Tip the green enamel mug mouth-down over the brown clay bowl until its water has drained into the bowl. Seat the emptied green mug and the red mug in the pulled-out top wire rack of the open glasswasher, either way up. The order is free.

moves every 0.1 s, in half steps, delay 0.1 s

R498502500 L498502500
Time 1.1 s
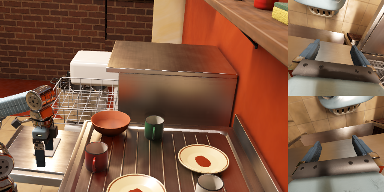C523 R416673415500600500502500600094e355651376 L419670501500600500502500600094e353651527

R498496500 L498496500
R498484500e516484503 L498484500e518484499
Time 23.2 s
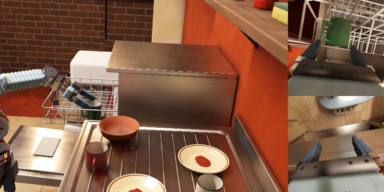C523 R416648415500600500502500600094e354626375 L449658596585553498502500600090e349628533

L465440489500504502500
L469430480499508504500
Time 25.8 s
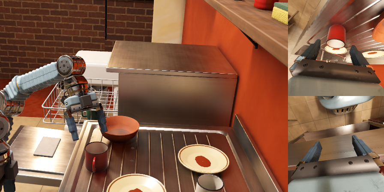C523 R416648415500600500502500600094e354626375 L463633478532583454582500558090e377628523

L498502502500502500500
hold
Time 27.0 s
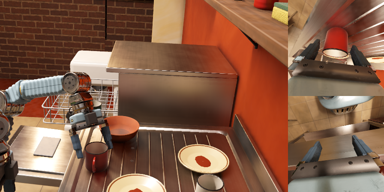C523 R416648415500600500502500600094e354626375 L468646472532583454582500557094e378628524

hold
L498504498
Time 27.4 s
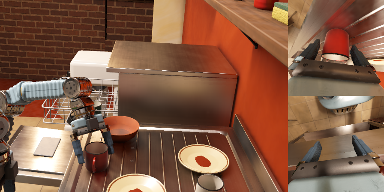C523 R416648415500600500502500600094e354626375 L469648470532583454582500557094e378628523

L498502500
hold
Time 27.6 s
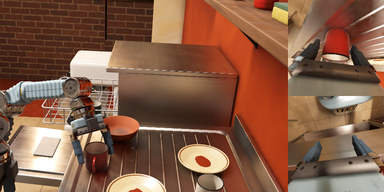C523 R416648415500600500502500600094e354626375 L469648470532583454582500557094e378628524

hold
L498504502
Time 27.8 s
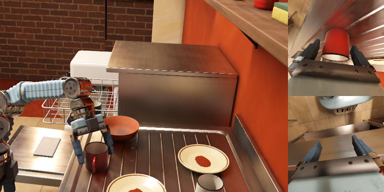C523 R416648415500600500502500600094e354626375 L469648470532583454582500557094e378628523

hold
hold
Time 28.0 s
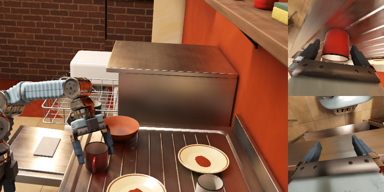C523 R416648415500600500502500600094e354626375 L469649470532583454582500557094e378628524

hold
L498500500500500500460
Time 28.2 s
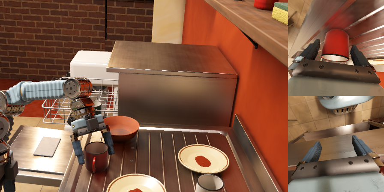C523 R416648415500600500502500600094e354626375 L469649470532583454582500557094e378628524

L498500500500500500460
L496502499500500500460
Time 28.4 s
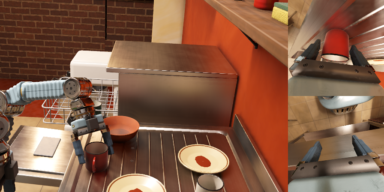C523 R416648415500600500502500600094e354626375 L469648470532583454582500557083e378628524

L496502501500500498460
L498502502500500498490
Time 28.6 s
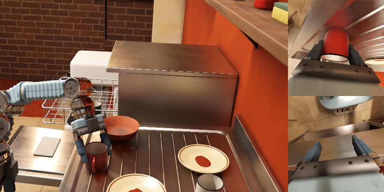C523 R416648415500600500502500600094e354626375 L469648470532583454582500557073e378628524

L498502500502500500490
L498498502500500500490
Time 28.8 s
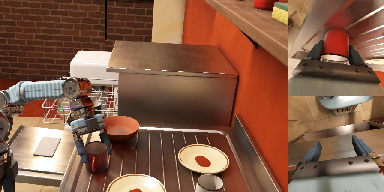C523 R416648415500600500502500600094e354626375 L469648471532583454582500557072e377628524

L495482505500498500500
L489464516498490498500
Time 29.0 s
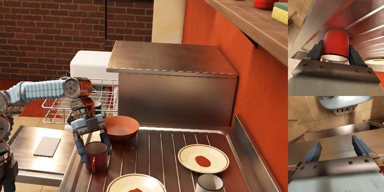C523 R416648415500600500502500600094e354626375 L469648471532583454582500557072e378628524

L477448534498478498500
L463444556496466497500
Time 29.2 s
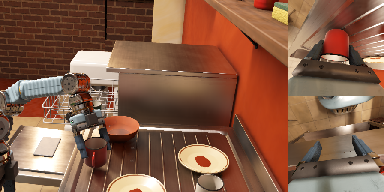C523 R416648415500600500502500600094e354626375 L468644473534583455579500561072e377628524

L452446578497456495500
L447458594497450495500
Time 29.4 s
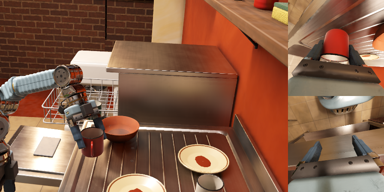C523 R416648415500600500502500600094e354626375 L464638479541582459571500571072e372627525

L446468602498446498500
L448480602500448500500
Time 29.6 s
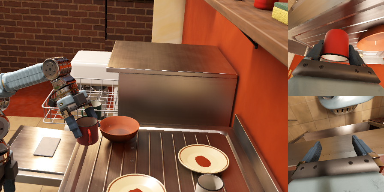C523 R416648415500600500502500600094e354626375 L459633489549580467556500583072e363626527

L448488608502446502500
L448494612501448504500
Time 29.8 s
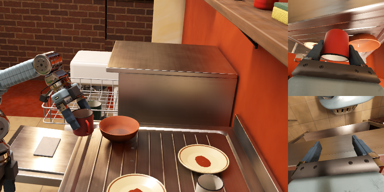C523 R416648415500600500502500600094e354626375 L454631500555580476540500592072e355626529

L447500616501446506500
L447506616503446507500
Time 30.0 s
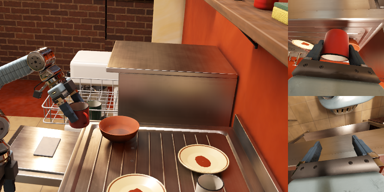C523 R416648415500600500502500600094e354626375 L449631512557581487522501598072e348627530

L449508618503446507500
L448510620501446506500
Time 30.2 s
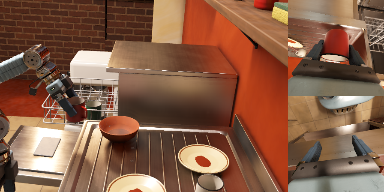C523 R416648415500600500502500600094e354626375 L444631524556583498503500600072e343628531

L450512621499444506500
L450512621499444506500
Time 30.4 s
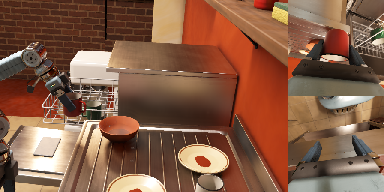C523 R416648415500600500502500600094e354626375 L439632537554584509483500599072e339628530

L454512620501446504500
L456512620501444504500
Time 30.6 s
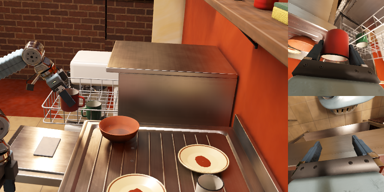C523 R416648415500600500502500600094e354626375 L434633549550585518464501593072e336628529

L461514617500444502500
L464514613500444500500
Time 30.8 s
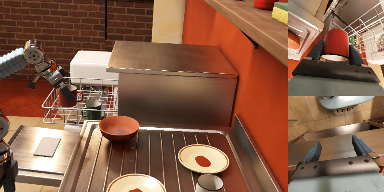C523 R416648415500600500502500600094e354626375 L430635561544585528447500585072e336628528

L465518616502444498500
L468526614504446499500
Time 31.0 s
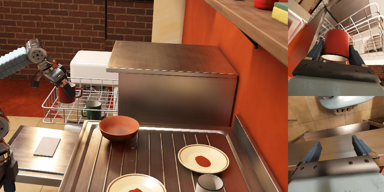C523 R416648415500600500502500600094e354626375 L426636573538585536431501572072e337628528

L472538613504446499500
L476552601504452499500
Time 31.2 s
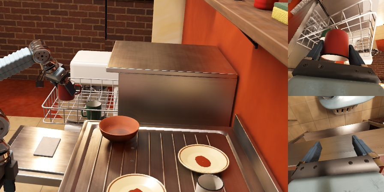C523 R416648415500600500502500600094e354626375 L423639584531585543418500558072e339627527

L484568582504462499500
L489574555504476499500
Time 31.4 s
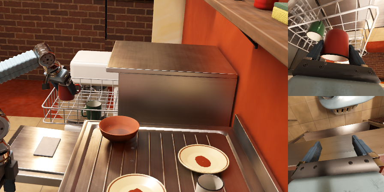C523 R416648415500600500502500600094e354626375 L421645595524584549410500543072e341627528

L496564530504488499500
L498546512
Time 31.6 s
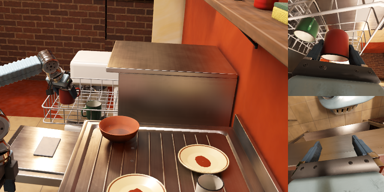C523 R416648416500600500502500600094e354626375 L420652600520583552407500536072e342627528

L500524502
hold
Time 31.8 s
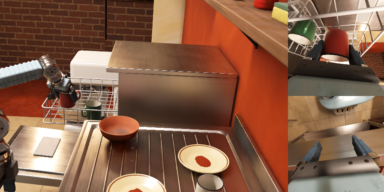C523 R416648415500600500502500600094e354626375 L420656601520583553407500536072e341627527

hold
hold
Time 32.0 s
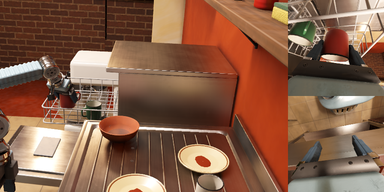C523 R416648415500600500502500600094e354626375 L420657601520583552407500536072e341627527

hold
hold
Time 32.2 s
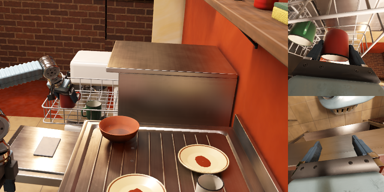C523 R416648415500600500502500600094e354626375 L420657601520583552407500536072e341627527

L498498498
hold
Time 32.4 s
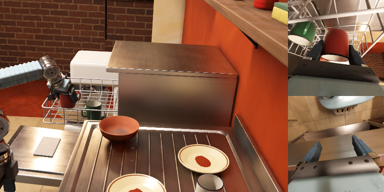C523 R416648415500600500502500600094e354626375 L420657601520583552407500536072e341627527

hold
L498500500
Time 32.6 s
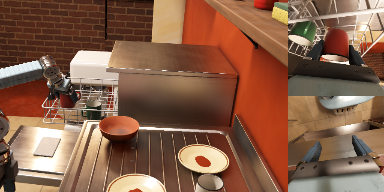C523 R416648415500600500502500600094e354626375 L420656601520583552407500536072e341627527

hold
hold
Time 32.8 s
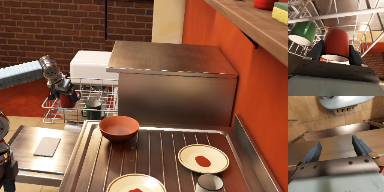C523 R416648415500600500502500600094e354626375 L420656601520583552407500536072e341627527

L498510500500498500500
L498524500498498500500
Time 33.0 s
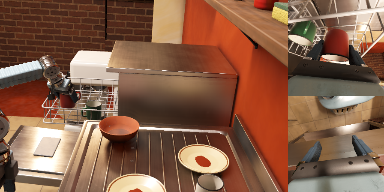C523 R416648415500600500502500600094e354626375 L420656601520583552407500536072e341627527

L500538500
L498546498
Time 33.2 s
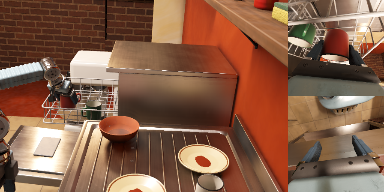C523 R416648415500600500502500600094e354626375 L421659601520583552406500535072e341627527

L498544498
L496534499
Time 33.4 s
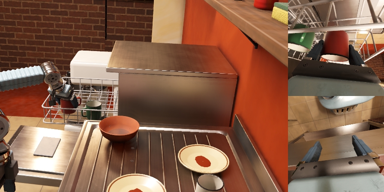C523 R416648415500600500502500600094e354626375 L421664601519583552406500535072e340627527

L496524499
L498516500
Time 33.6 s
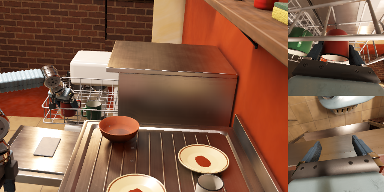C523 R416648415500600500502500600094e354626375 L421668601519583552406500535072e340627527

L498510498
hold
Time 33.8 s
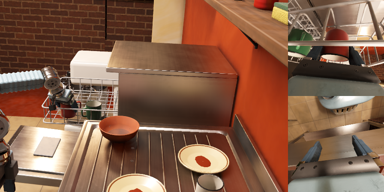C523 R416648415500600500502500600094e354626375 L421669601520583552406501535072e340627527

hold
L498500500500500500500
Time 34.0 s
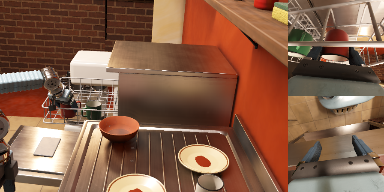C523 R416648415500600500502500600094e354626375 L421669601520583552406501535072e339627527

hold
hold
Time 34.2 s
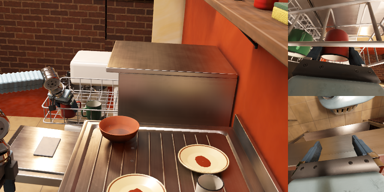C523 R416648415500600500502500600094e354626375 L421669601520583552406501535072e339627527

hold
hold
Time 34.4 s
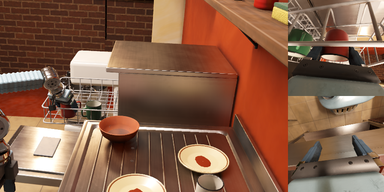C523 R416648415500600500502500600094e354626375 L421669601520583552406501535072e339627527

L498502500500500500517
hold
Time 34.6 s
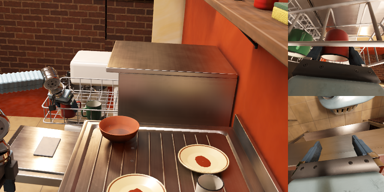C523 R416648415500600500502500600094e354626375 L421669601520583552406501535072e339627527

hold
L498500498
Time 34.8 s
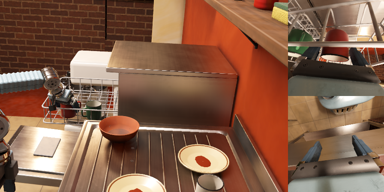C523 R416648415500600500502500600094e354626375 L421669601520583552406501535089e339627527

L497492495
L496480491
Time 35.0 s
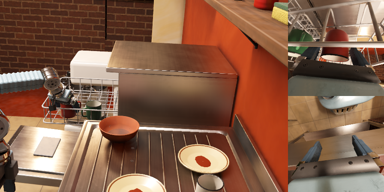C523 R416648415500600500502500600094e354626375 L421669601520583552406501535089e339627527

L494468489
L492462486
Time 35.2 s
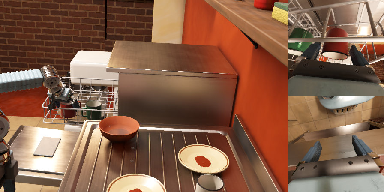C523 R416648415500600500502500600094e354626375 L420666600520583552406501535089e339627527

L492458486
L493456484
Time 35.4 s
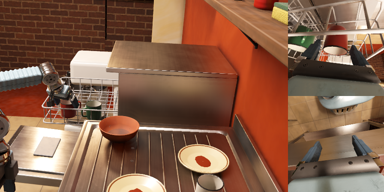C523 R416648415500600500502500600094e354626375 L420662599520583552406501535089e338627526

L491448482
L489438482
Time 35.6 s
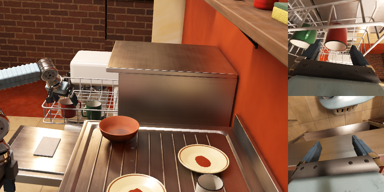C523 R416648415500600500502500600094e354626375 L419657597520583552406501535089e338627526

L490428480
L490424480
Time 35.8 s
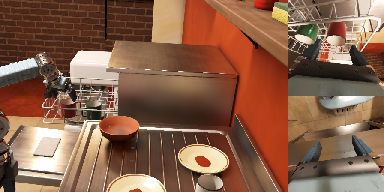C523 R416648415500600500502500600094e354626375 L418650595520583552406501535089e338627526

L491434482
L494448487
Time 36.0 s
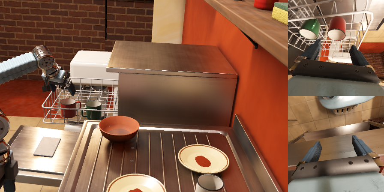C523 R416648415500600500502500600094e354626375 L417642593520583552406501535089e339627526

L495470493
L496488497
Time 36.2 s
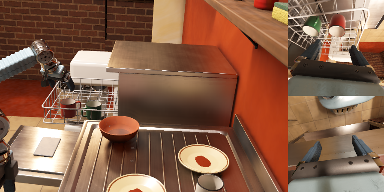C523 R416648415500600500502500600094e354626375 L417637592520583552406501535089e341627527

hold
hold
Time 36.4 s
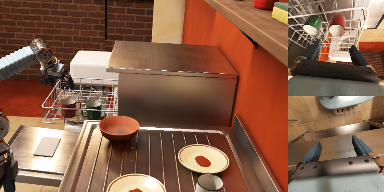C523 R416648415500600500502500600094e354626375 L417637592520583552406501535089e342626527

hold
hold
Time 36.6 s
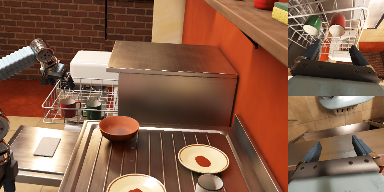C523 R416648415500600500502500600094e354626375 L417637592520583552406501535089e342626527

hold
hold
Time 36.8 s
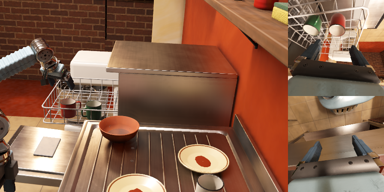C523 R416648415500600500502500600094e354626375 L417637592520583552406501535089e342626527

hold
hold
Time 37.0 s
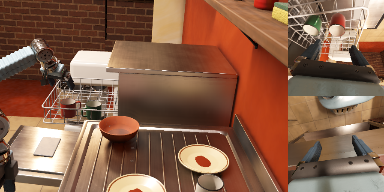C523 R416648415500600500502500600094e354626375 L417637592520583552406501535089e342626527

hold
L498500498
